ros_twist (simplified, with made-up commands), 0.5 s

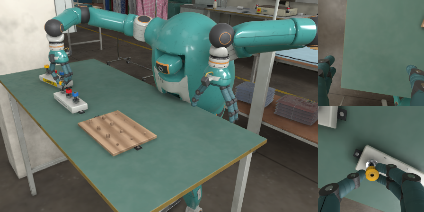R 488 -340 86, 0 0 -100, -36 93 0, 16, tips 0 -17 145, 12 16 146, -12 16 146. L 352 361 139, 0 0 -100, 0 -100 0, 126, tips 0 75 145, 12 -74 147, -12 -74 147. Camera 1068 763 531, -67 -60 -43, -67 74 2

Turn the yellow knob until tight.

right_twist: {linear: {x: -0.004, y: 0.001, z: 0.000}, angular: {x: 0.00, y: 0.00, z: -2.09}}
right_gripper: {position: 0.001}
right_thumb: {thumb_x: 0.000, thumb_y: 0.003, thumb_z: -0.002}
right_index: {index_x: 0.000, index_y: -0.002, index_z: -0.001}
right_middle: {middle_x: 0.000, middle_y: -0.003, middle_z: -0.001}
left_twist: {linear: {x: 0.000, y: 0.000, z: 0.000}, angular: {x: 0.00, y: 0.00, z: 0.00}}
left_gripper: {position: 0.126}
left_thumb: {thumb_x: 0.000, thumb_y: 0.000, thumb_z: 0.000}
left_index: {index_x: 0.000, index_y: 0.000, index_z: 0.000}
left_middle: {middle_x: 0.000, middle_y: 0.000, middle_z: 0.000}
